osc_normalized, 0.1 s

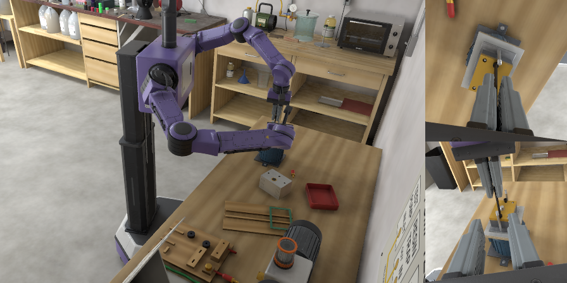R 540 -179 267, -3 95 -31, 100 3 0, 29. L 535 -40 234, 0 0 -100, -99 12 0, 8. Base. Camera 451 -1417 934, -11 84 -53, 98 17 6

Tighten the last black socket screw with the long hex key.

[0.000, 0.000, 0.000, 0.000, 0.000, 0.000, 0.37, 0.002, 0.000, 0.062, 0.000, 0.000, 0.000, 1.00, 0.000, 0.000, 0.000]
